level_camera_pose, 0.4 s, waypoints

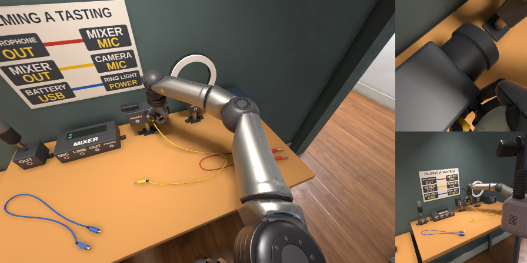R -188 459 502, -65 75 -10, 70 65 30, 1, tips 14 29 89, 16 47 91, 6 38 53, -9 36 47. Base. Head -38 46. Camera 550, 0 72 70, 100 0 0
R453615375435575490570565530001t500500500i500500500m500500500r500500500 B500500500 E500500

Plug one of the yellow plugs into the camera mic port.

R453615374435575490570565530000t503517492i504482486 E501500
